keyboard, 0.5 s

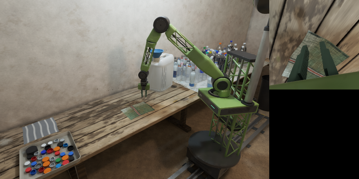R 65 797 1479, 0 100 -1, 99 0 -16, 27. Base. Camera 1569, -2 43 90, 100 4 0

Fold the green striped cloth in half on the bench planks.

> a9 f41 w3 e2
